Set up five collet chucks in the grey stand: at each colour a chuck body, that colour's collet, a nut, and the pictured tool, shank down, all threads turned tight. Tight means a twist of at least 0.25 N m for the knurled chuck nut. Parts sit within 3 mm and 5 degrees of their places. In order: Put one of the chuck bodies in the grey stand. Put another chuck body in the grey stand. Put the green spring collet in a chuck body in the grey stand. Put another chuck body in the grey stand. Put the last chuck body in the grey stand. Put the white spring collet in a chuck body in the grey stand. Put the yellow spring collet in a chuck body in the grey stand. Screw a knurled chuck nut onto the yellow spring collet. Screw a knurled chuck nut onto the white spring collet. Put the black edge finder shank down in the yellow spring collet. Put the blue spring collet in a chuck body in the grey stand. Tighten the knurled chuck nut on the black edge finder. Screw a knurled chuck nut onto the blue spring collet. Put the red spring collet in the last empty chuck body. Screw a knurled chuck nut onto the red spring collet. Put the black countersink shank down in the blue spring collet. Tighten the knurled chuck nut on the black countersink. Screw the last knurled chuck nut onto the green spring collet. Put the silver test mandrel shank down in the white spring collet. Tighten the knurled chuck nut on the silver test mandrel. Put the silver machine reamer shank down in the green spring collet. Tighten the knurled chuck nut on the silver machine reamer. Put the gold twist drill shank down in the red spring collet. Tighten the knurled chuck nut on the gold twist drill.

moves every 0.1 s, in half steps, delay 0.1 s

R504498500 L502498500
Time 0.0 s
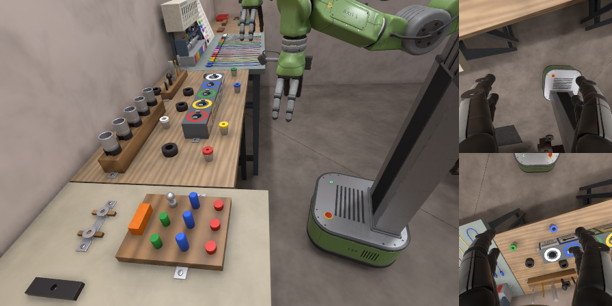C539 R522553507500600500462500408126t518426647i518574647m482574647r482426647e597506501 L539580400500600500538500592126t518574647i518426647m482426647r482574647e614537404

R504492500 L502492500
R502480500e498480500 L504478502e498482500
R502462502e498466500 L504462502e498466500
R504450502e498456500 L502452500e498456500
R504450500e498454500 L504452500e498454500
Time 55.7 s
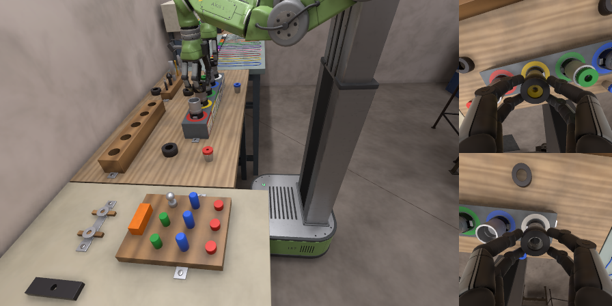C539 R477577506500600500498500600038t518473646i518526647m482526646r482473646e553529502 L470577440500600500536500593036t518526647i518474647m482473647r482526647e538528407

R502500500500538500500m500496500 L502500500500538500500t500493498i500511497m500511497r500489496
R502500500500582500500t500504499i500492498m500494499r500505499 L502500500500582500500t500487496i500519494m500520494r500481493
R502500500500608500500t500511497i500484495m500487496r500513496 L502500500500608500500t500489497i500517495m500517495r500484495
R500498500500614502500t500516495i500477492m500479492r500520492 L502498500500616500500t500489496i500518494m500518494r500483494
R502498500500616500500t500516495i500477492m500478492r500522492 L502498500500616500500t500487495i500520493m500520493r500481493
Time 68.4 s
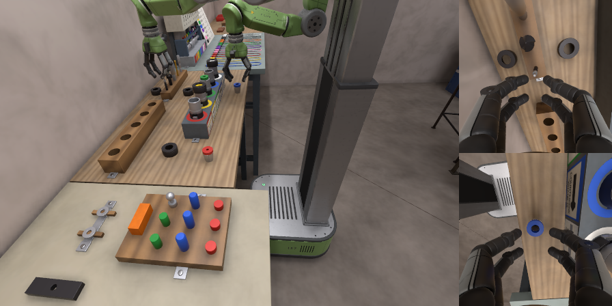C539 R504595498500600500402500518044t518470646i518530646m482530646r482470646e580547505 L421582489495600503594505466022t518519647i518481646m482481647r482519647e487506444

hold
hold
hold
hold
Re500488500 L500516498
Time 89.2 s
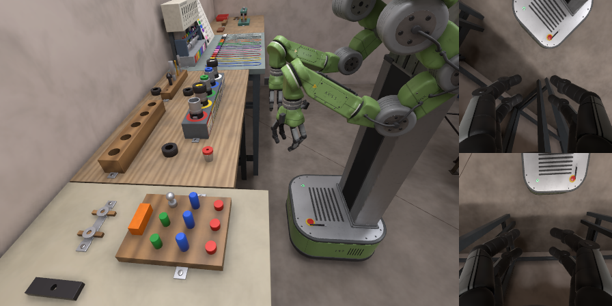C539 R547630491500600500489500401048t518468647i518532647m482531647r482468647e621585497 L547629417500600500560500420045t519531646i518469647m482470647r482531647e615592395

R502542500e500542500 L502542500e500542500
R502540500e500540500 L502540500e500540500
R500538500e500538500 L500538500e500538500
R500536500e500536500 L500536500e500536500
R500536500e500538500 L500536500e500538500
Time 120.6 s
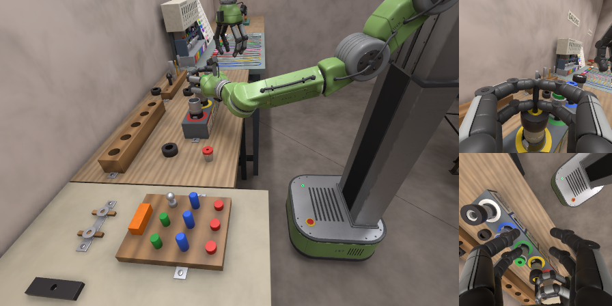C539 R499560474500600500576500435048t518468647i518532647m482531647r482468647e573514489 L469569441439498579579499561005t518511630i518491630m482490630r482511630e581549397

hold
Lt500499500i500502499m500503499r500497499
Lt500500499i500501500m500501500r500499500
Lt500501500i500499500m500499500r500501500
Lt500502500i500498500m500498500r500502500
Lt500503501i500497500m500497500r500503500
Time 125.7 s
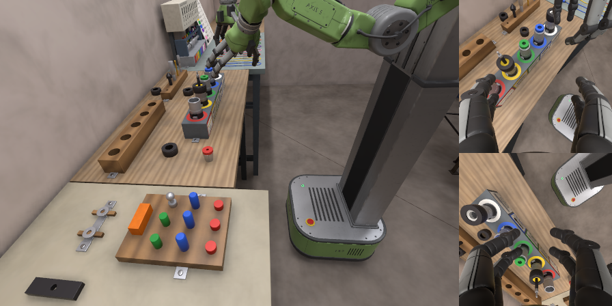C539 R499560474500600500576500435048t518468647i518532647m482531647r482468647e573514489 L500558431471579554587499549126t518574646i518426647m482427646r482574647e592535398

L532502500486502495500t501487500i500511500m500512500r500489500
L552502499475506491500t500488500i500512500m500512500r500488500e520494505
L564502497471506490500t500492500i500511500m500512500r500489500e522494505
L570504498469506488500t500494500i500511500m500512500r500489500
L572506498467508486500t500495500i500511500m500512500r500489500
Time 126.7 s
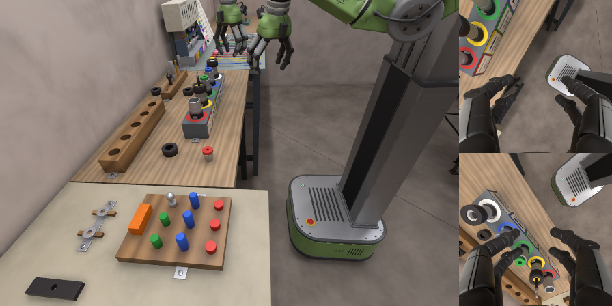C539 R499560474500600500576500435048t518468647i518532647m482531647r482468647e573514489 L530561429491599514592502539076t519549647i518457647m482460647r482542647e603528399

L550504499477506487500t500491500i500510500m500505500r500495500
L534504498485504491500t500491500i500505500m500504500r500495500
Lt500490500i500503500r500496500
Lt500498499i500505499m500505499r500495499
Lt500493498i500513497m500513497r500486497
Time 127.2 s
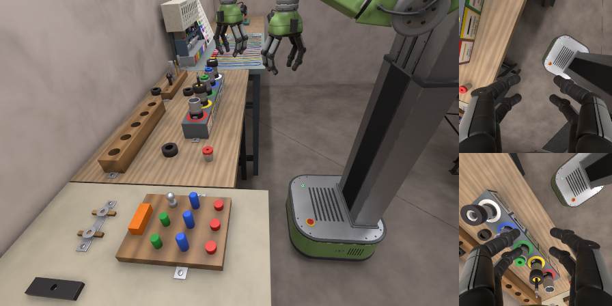C539 R499560474500600500576500435048t518468647i518532647m482531647r482468647e573514489 L539562428500600500593500536051t519535647i518468647m482468647r482532647e605525398

Lt500496500i500501500m500501500r500499500
Lt500494499i500505499m500505499r500494499 B502500500
Lt500499501i500494501m500494501r500506501 B509500500
Lm500495501 B519500500
Lm500495501r500505501 B529500500
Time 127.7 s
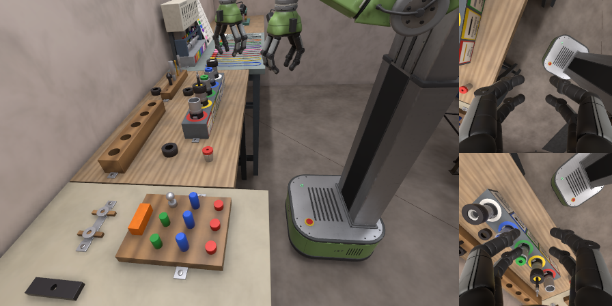C539 R498560475499600500576501435048t518468647i518532647m482531647r482468647e572514489 L537562428499600500593500536041t519530646i518473646m482473646r482527646e604525398

B538500500
B545500500
B551500499
L498500502 B554500499
B555500500
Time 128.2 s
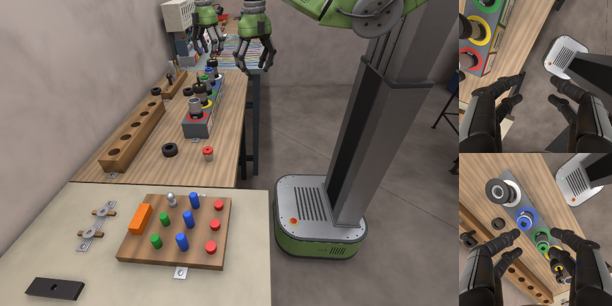C539 R475560477500600500576500435048t518468647i518532647m482531647r482468647e552514491 L514562431500600500593500536045t519531647i518470646m482470646r482531647e584525400

B553500500
B550500500
B546500499
B540500500
B532500500
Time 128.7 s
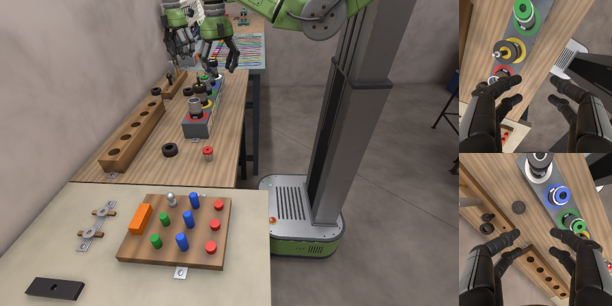C539 R448560480500600500576500435048t518468647i518532647m482531647r482468647e525514494 L488562433500600500594500535045t519531647i518470646m482469646r482531647e557525402

B522500500
B512500500
R510496499
hold
hold
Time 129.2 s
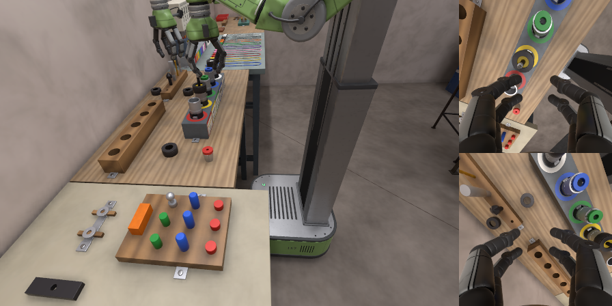C539 R441560480500600500576500435048t518468647i518532647m482531647r482468647e515514495 L480562434500600500593500535045t519531647i518470646m482469646r482531647e547525403

hold
hold
hold
hold
hold
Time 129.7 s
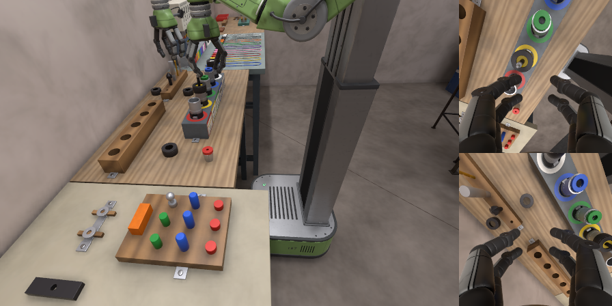C539 R440561480500600500576500435048t518468647i518532647m482531647r482468647e515514495 L480562434500600500594500535045t519531647i518470646m482469646r482531647e546525404

hold
hold
hold
hold
hold
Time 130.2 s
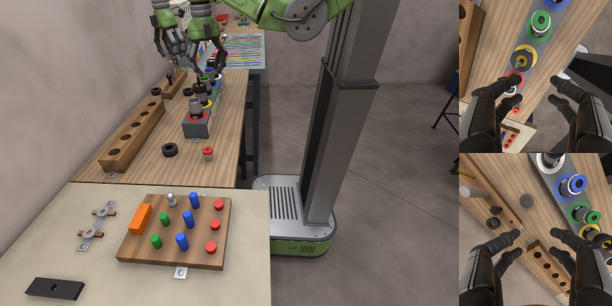C539 R441560480500600500576500435048t518468647i518532647m482531647r482468647e515514495 L480562434500600500594500535045t519531647i518470646m482469646r482531647e547525403

hold
R488512509500510502500 L491510490
R475528517498522502500 L481520481
R457544524498534504500 L471526488498502500500
R443556527500544506500 L466528504
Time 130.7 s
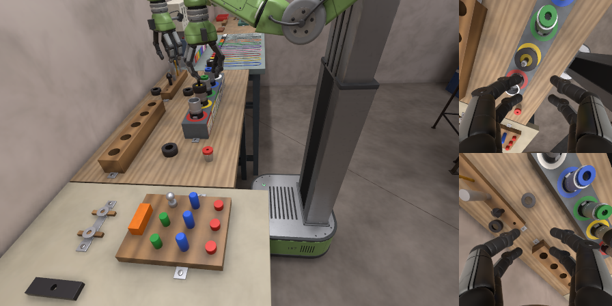C539 R437564482499600500569500428048t518468647i518532647m482531647r482468647e513515495 L477565432500600500594500535045t519531647i518470646m482469646r482531647e545527404

R436564530500550506500 L467534526500502500500
R432566530498552508500e476516503 L472536540e469514514
R432566534498552508500 L480530539500502502500
R436566536496554508500 L490522531500502502500
R440564541497554510500 L497518516
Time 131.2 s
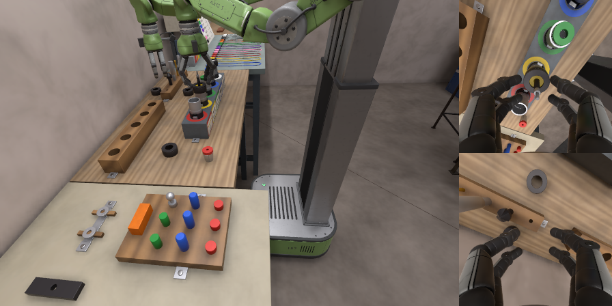C539 R419581490495600501531502405048t518468647i518532647m482531647r482468647e501520497 L469573439500600499594500534045t519531647i518470646m482469646r482531647e538530407

R446564547497552510500 L500518506
R455560551496548508500 L502514500
R467554550496542508500 L502508500t500497500i500502500m500502500r500497500
R480542541498534506500 L504504500500498500500t500495500i500504500m500505500r500495500
R490528531498524506500 L504500500500496500500t500495500i500504500r500495500
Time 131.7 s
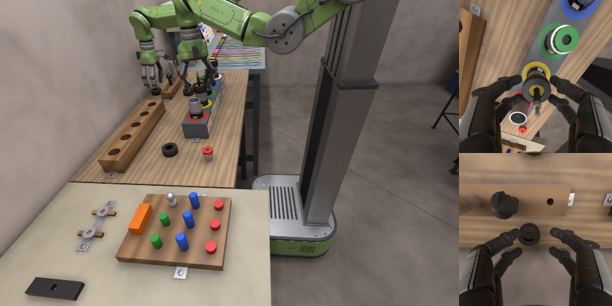C539 R407597502490599501489500401048t518468647i518532647m482531647r482468647e490520502 L469577440500600500594500533043t519529647i518470646m482470646r482530647e537533408

R497512516 Lt500495500i500504500m500505500r500501500
R502502506500504502500 L502500498t500495500i500504500m500505500r500501500
Lt499500500i500504500m500500501
Lt500496499i500504499m500505499r500494499
Lt500490497i500512497m500514496r500484496
Lt500487496i500514495m500517494r500482495
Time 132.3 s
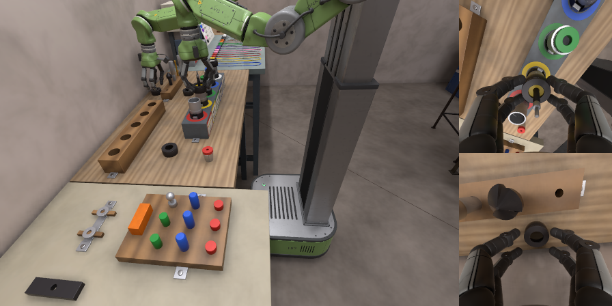C539 R406600505488599501481499402048t518468647i518532647m482531647r482468647e489520503 L469577440500600500594500535033t518525647i518476646m482475647r482528647e537533408

Lt500487496i500514496m500517495r500482495
Lt500489496i500512496m500516495r500484495
hold
Lt499489496i500513496m500517494r500484495
Lt499487496i500516495m500519493r500481494
Lt499489496i500513495m500517494r500484495
Lt500490497i500512496m500515495r500485496
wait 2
L502498500500516500500t499484495i500519494m500522492r500478493
L502500500500536500500t499483494i500520492m500524491r500476491
L502500500500568500500i500521492
L502500500500594500500t499482493i500522491m500526489r500474490
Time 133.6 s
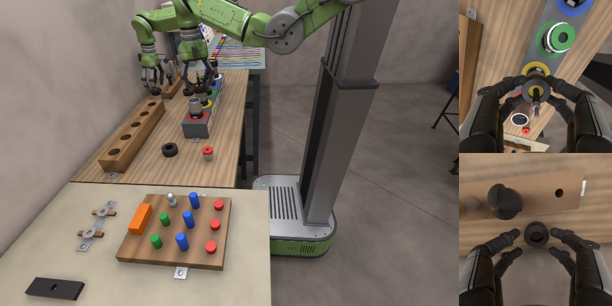C539 R406600505488599501481499402048t518468647i518532647m482531647r482468647e489520503 L469577440500600500597500523028t519523646i518478645m482476646r482525646e537533408

L500500498500608500500t499480492i500526489m500529487r500471488
L500500498500612500500t499478490i500529487m500532485r500468486
L502500498500612500500t499477490i500530486m500533484r500466485e496508502
L500498498500612500500e498500500
R502498498 L500498498500612500500e498498500
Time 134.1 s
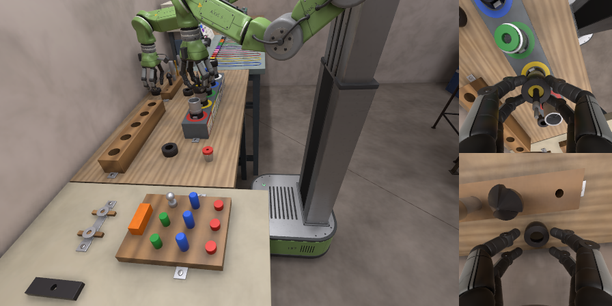C539 R406600506488599501481499402048t518468647i518532647m482531647r482468647e489520503 L470578440500600500577500436027t519522646i518479645m482477646r482525646e536536408

L500498498500614500500e498500500
L500498500500614500500e498500502
L500498500500612500500e498498500
L500498500500612500500
L498498500500612500500e496502502
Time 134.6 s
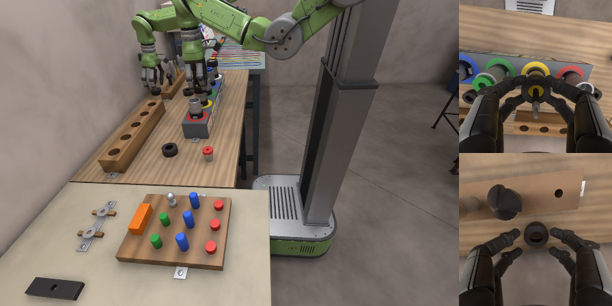C539 R406600505488599501481499402048t518468647i518532647m482531647r482468647e489520503 L470578440500600500486500401027t519522646i518479645m482477646r482524646e536536408

Re500506500 L498498500500612500500e498498500
L500498500500612500500e500496500
L500498500500614502500
L500498500500610502500e498500500
L500498502500590500500
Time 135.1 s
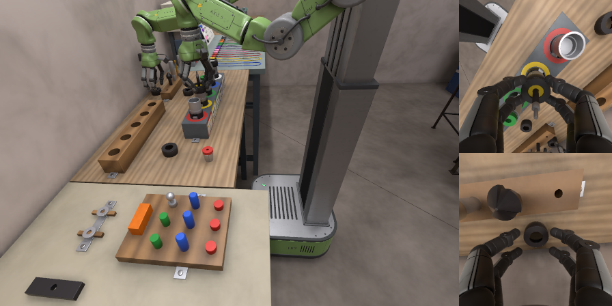C539 R406600505488599501481499402048t518468647i518532647m482531647r482468647e489521503 L470578440500600500409500459027t520521645i518478645m482477645r482524646e536537408

L500498502500566500500i501531486m501533485r501468486
L500498502500544500500
L500498502500530500500
L500498502500522500500
L500498502502518502500i501531486m501533485r501468486
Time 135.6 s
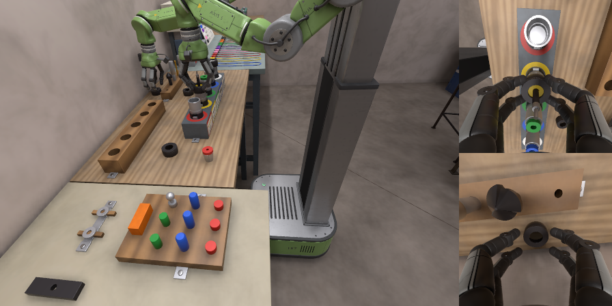C539 R406600505488599501481499402048t518468647i518532647m482531647r482468647e489520503 L470578440500600499401500511026t520521645i518478645m482477645r482524646e536537408

L500498502502518502500i501531486m501533485r501468486
L500498502500520500500i501531486m501533485r501468486
L500498502500534500500i501531486m501533485r502468486
L500498502500546500500i502531486m502533485r502468486
L500498502500554500500t497479491i502531486m502533485r502468486
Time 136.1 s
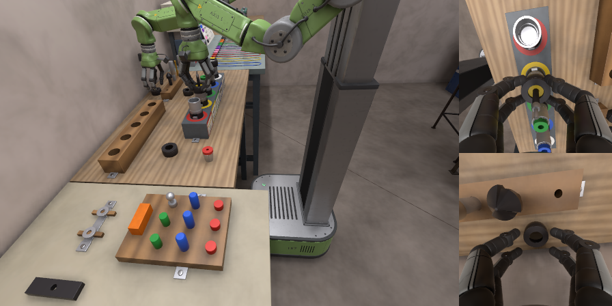C539 R406600505488599501481499402048t518468647i518532647m482531647r482468647e489520503 L470578440500600500405500530026t521521645i518478645m482477645r482524646e536538408

L500498502500552500500i502531485m502533485r502468485
L500498502500542500500i502531485m502533485r502468485
L500498502500530500500i502531485m502533485r502467485
L502500500500494500500i502531485m502533485r502467485
Li502531485m502533485r502467485
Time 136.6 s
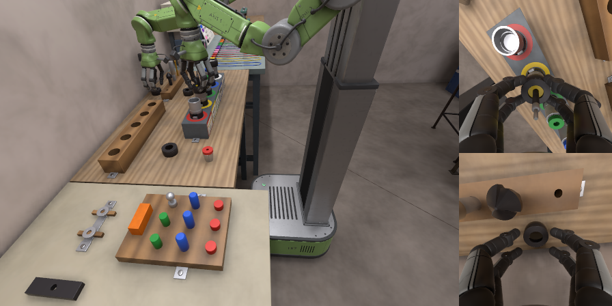C539 R406600505488599501481499402048t518468647i518532647m482531647r482468647e489520503 L469578440500600500421501561025t521520645i518478645m482477645r482524646e535539409

Li502531485m502533485r502467485
Li502531485m502533484r502467485
Li502531485m502533484r502467485
R502504500 L502498502500500500500t499487495i502521492m502523492r502478492
R500518498 L502498502500498502500t500497499i500505499m500506499r500494499
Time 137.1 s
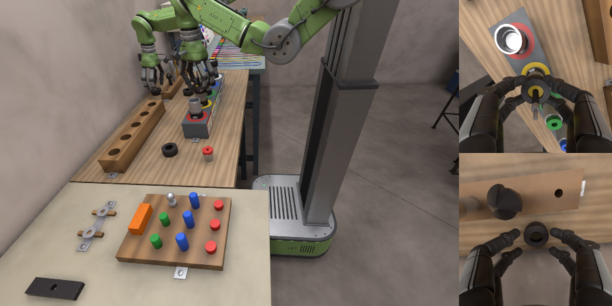C539 R406600505488599501481499402048t518468647i518532647m482531647r482468647e489520503 L469578440500600500417500556025t520520645i518479645m482477646r482524646e536539409

R500532498t500504500i500496500m500496500r500504500 L502498502500496502500t500501500i500499500m500499500r500501500
R500532498t500505500i500495500m500495500r500505500 L502496502t499501500i500499500m500499500r500501500
R502524500t500505500i500495500m500495500r500505500 L502494502500514500500t499502500i500499500m500499500r500501500e498488500
R502512500t500505500i500495500m500495500r500505500 L502490502500554500500t499502500i500499500m500499500r500502500e498484500
Rt500501500i500495500m500495500r500505500 L502486502500592500500t499507500i500495500m500495500r500505500e496492502
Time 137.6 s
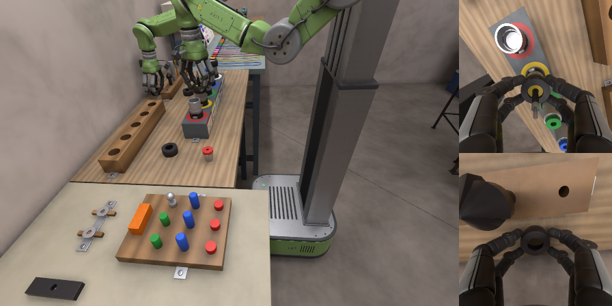C539 R405607505488599501481499402040t518472647i518528647m482527647r482472647e485518503 L469577440500600500418500557031t520523646i518475646m482474646r482526646e536538408

Rt500502500i500498500m500498500r500502500 L502486500500610500500t499508500i500495500m500494500
Rt500508498i500489497m500490497r500510497 L496484498500594500500i500495500m500496500r500503500
Rt500514496i500481494m500482494r500518494 L481480491500540500500m500499500
R504494500500498500500t500517494i500476491m500478491r500522491 L469478480500484500500t499500500
R504474498500496500500m500480492r500521492 L462488462500452500500
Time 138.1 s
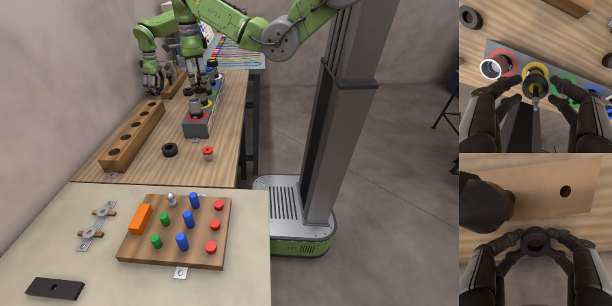C539 R405607505488599501481499402035t518474646i518525646m482523646r482476646e485517503 L468573440500600500475500597046t519531646i518470646m482469646r482531646e534537409

R505452490502486500500m500481493 L465500444500436500500t500501500
R508440470504462498500r500520493 L478508421500422502500t500496500i500507499m500507499r500493499
R517444453508436496500 L495512402498410502500t500501500i500500501m500501500r500500501
R533452442510412493500 L514514393498404502500t500494500i500508499m500509499r500491499
R549460443510400491500 L526520396500406500500t500501501i500498501m500498501r500502501
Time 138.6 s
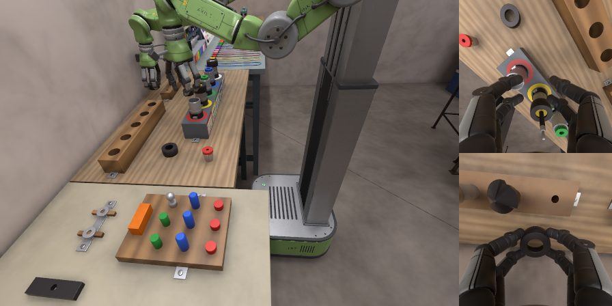C539 R406597500489599501507502400033t519475646i518525646m482522645r482477645e489519501 L460574423500600500425500566041t518529646i518472646m482472646r482528646e532535407

R564462452510392491500 L531530408500414500500r500502500
R574462462507388490500 L532542418498420500500
R581464472507388490500 L536552420498420500500t500501500
R581462480505388490500 L540560418498418500500
R583464483505386488500 L540558420498422500500
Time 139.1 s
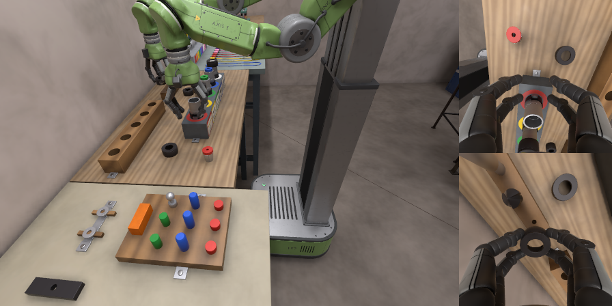C539 R423587488495600502586505449033t519475646i518525646m482522645r482477645e503523496 L467583399500600501400500493043t518530647i518471647m482471647r482529646e543537404

R583464487503386488500 L536552428498430500500
R584464489501388488500 L527540446498446500500
R586462491499388488500 L518526465498464500500
R586464495499386488500 L509512483498482502500
R586464499497386486500e558482505 L504502496
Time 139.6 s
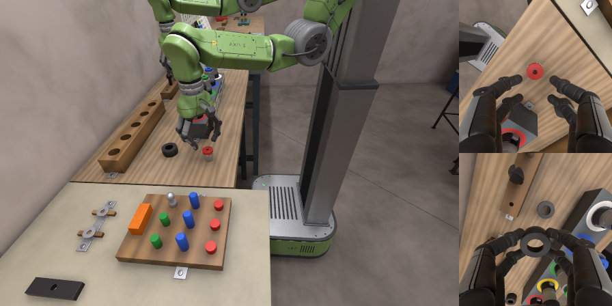C539 R444577484501600503589498546033t519475646i518525646m482522645r482477645e520520496 L475595383500600501419501441044t518530647i518471647m482471647r482530646e548540405

R586464499495386486500e554496507 Le500506500
R582466500495390486500e552504507
R576476500495398488500e548506507
R566486498493410488500e542506506
R556504499493428490500e534514506 Le500500500
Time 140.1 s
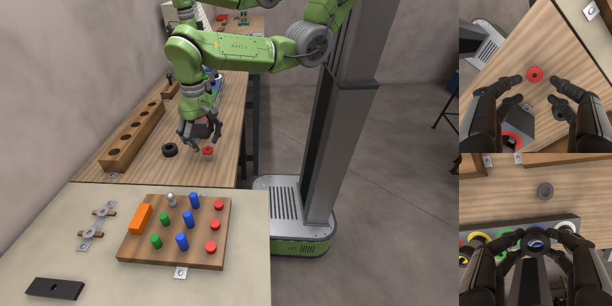C539 R465569484507600504510495599033t519475646i518525646m482522645r482477645e535519498 L475596382499600500421499439044t518530647i518471647m482471647r482530646e549541405

R542514500496446492500e524516505 Le500498500
R524512501498472494500
hold
hold
R500498500500500500500
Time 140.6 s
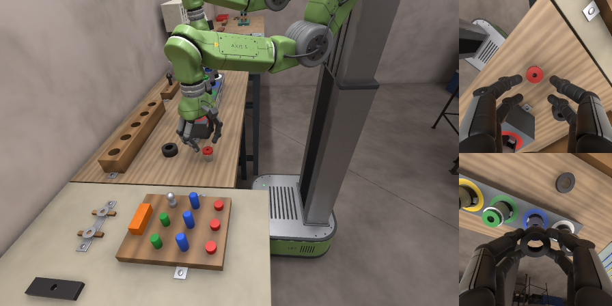C539 R474570484511599504471499596033t519475646i518525646m482522645r482477645e541522499 L475596382499600500421499439044t518530647i518471647m482471647r482530646e549541405

R502498500
hold
hold
hold
hold
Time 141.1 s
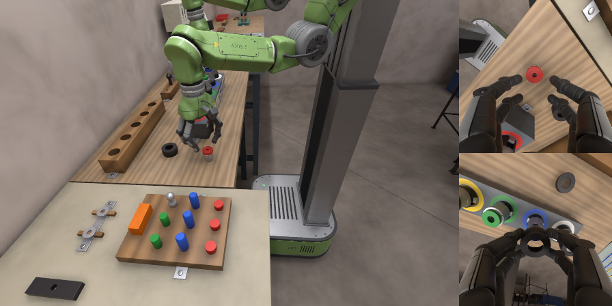C539 R474570484511599504470499596033t519475646i518525646m482522645r482477645e541522499 L475596382499600500421499439044t518530647i518471647m482471647r482530646e549541405

hold
hold
R502500502
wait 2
R504510502 L506512500
R506524502500500502500 L508524502500500498500t500497500i500503500m500503500r500497500
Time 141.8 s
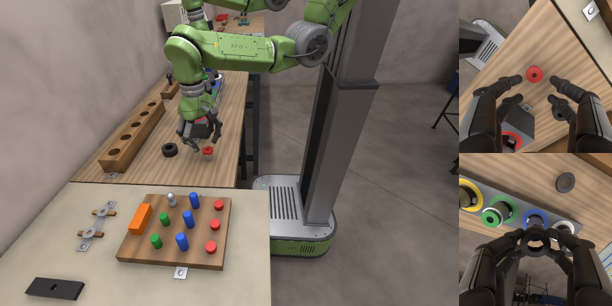C539 R474571484511599504470499596033t519475646i518525646m482522645r482477645e541522499 L476596382499600500421499439044t518530647i518471647m482471647r482530646e549541405

R506530502 L506528502t500492500i500509500m500509500r500492500
R504526500 L502520500500500500500t500493500i500505500m500505500r500495500
R502520500i501477491m501482494r501519493 L502512500t500495499i500508498m500508498r500493499
R502514500500508500500 Lt500498500i500502500m500502500r500499500
R502508502500546500500e500504502 Lt500499500i500501500m500505500r500496500
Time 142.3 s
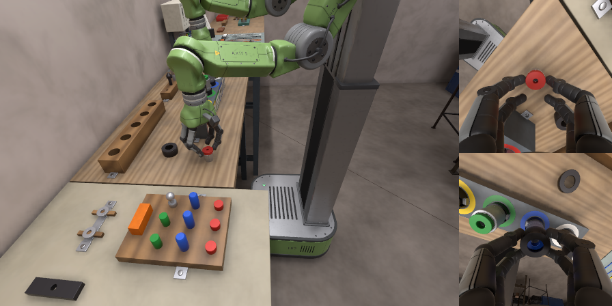C539 R475578484511599504471499596033t519475646i518524646m482522645r482477645e542526499 L476601382500600500421500439030t518523646i518477646m482478646r482523646e549542405

R502502502500588500500 Lt500501500i500499500r500496500
R502502504500612500500 Lr500496500
R502502504500616500500 L500496502t500494498i500507498m500506498r500495498
R502502504500616500500 L498480502t500488496i500517495m500514494r500488495
R502502504500618500500e512522505 L492464504500502500500t500483494i500524491m500521491r500480492
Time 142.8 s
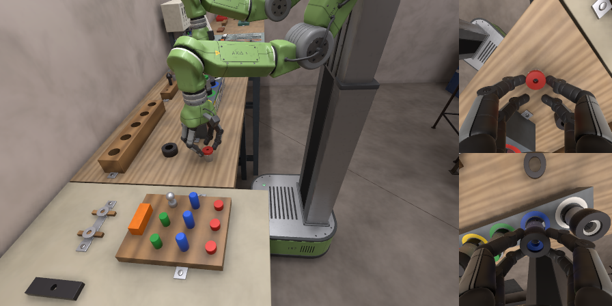C539 R475578484510599495550499586033t519475646i518524646m482522646r482477645e543530500 L476601382500600500421500439029t518522646i518478646m482484646r482517645e549542405

R502502504500618500500 L479454513500508500500i500523491r500484493
R502502504500616498500 L465450524500512500500t500483494i500523491r500490496
R504502504500616498500 L456444542500514500500
R504502504500618500500i501478492m501482494r501520494 L457436560500518500500
R504502502500618500500i501478492m501482494r501519494 L464434572500520500500m500507497
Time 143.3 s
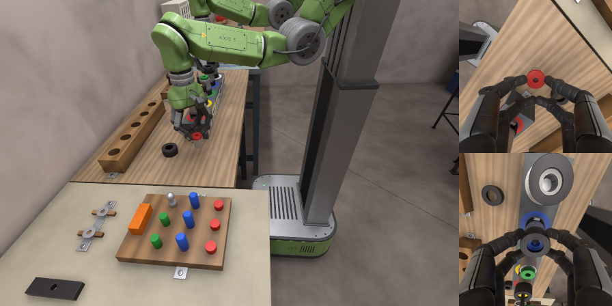C539 R474578484501599489600499500033t519475646i518524646m482522646r482477645e546538501 L468588388500600500416500446026t518521646i518479646m482496641r482507642e544539404

R504502502500618500500i501477492m501482494r501519494 L472434578500520500500
R504502502498616500500i501477492m501482494r501519493 L480434581500520500500
R504502502498616500500i501477492m501482494r501520493 L488434581502520500500
R504502502498616498500i501478492m501482494r501520493 L496442576502518500500
R504502502500616498500i501477492m501482494r501520493 L502452570502516500500
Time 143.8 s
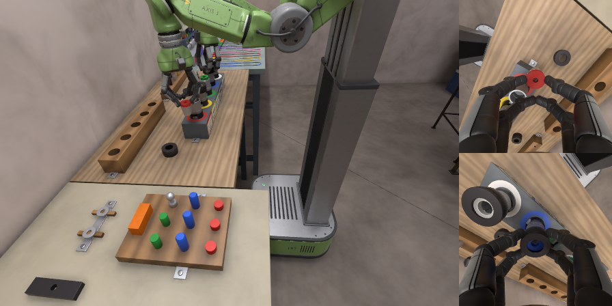C539 R474578484490599493550499414033t519475646i518524646m482522646r482477646e550545501 L462572408500600500407500462026t518521646i518479646m482495641r482507642e536531404

R504502502500616498500i501477492m501482494r501520493 L511470559502514500500
R504502500500618500500i501477492m501481494r501519493e494502498 L517488549500512500500
R504500500500618500500i501477492m501481494r501519493 L522504539500510500500
R504500500500616500500i501477492m501482494r501519494 L522510529500508500500
R504502500498616500500i501477492m501481494r501519494 L517508513502506500500
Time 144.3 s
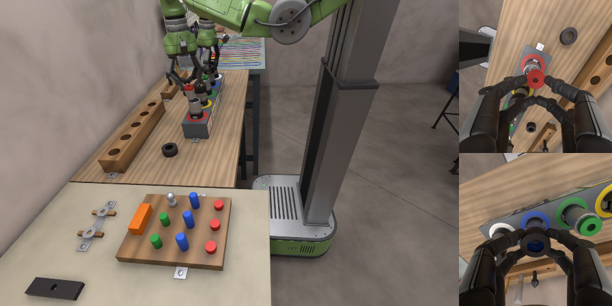C539 R474578484490599505450499413033t519476646i518525646m482522646r482477646e549547501 L465568422500600499404500473026t518521646i518479646m482495641r482507642e537526406

R502500500498616500500t499515495i501477492m501481494r501519494
R502500500500616500500i501477492m501481494r501519494
R502500500500616500500i501477491m501482493r501519493 L502498500
R502500500500616500500i501477492m502481494r502519493
R502500500500608500500i501477491m502481493r502519493
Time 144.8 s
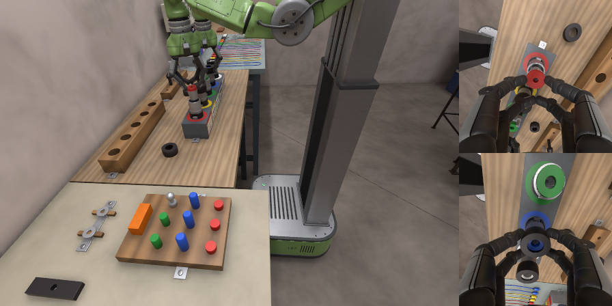C539 R474578484499599511400499499033t519476646i518525646m482522646r482477646e544543499 L466569423500600500403500475026t518521646i518479646m482495641r482507642e538527406

R502500500500570500500i501477492m502481494r502519494
Ri502477492m502481494r502519494
Ri502477492m502481494r502519494 L502498500
R502500500500500502500i502477492m502481494r502519493
Ri502477492m502481493r502519493
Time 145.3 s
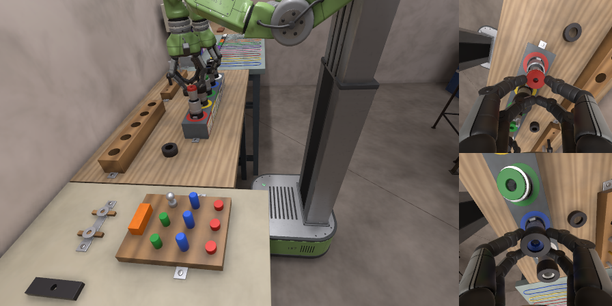C539 R474578484504599511408499540033t519476646i518525646m482522646r482477646e542539499 L466569423500600500403500475026t518521646i518479646m482495641r482507642e538527406

Ri502477492m502481493r502519493
R502498500i502477492m502481493r502519493
Ri502477492m502481493r502519493
Ri502477491m502481493r502519493
Ri502477491m502481493r502519493
R502500500t499513496i501480494m501484495r501516495
R502500500500502500500t500505499i501491498m501493498r501507498 L502508500
R502500500498504500500t500499500i500501500m500501500r500499500 L500524500500500504500
R502498500490502503500t500499500 L500534500
R502494502480498507500t500499500i500501500m500501500r500499500e521508509 L502534500
